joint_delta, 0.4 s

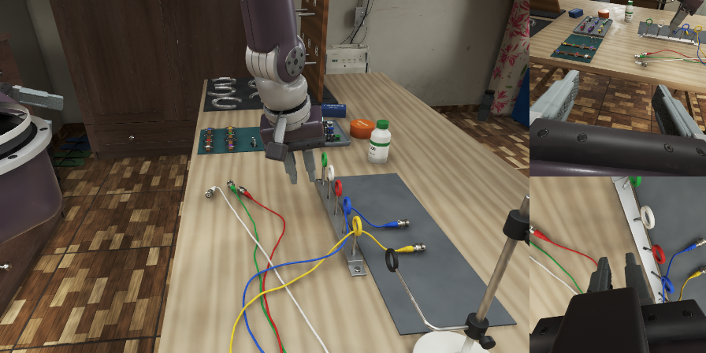R joints 6 42 26 99 3 -5 -39, 493 -232 97, 32 -4 -95, 48 -86 19, 21. L joints 64 47 41 122 -92 -68 142, 302 211 175, 73 -60 -32, -66 -74 -11, 94. Torso joints 774. Camera 1 -507 423, 70 51 -51, 58 -81 -1

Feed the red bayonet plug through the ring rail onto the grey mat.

R390520518476447509384501
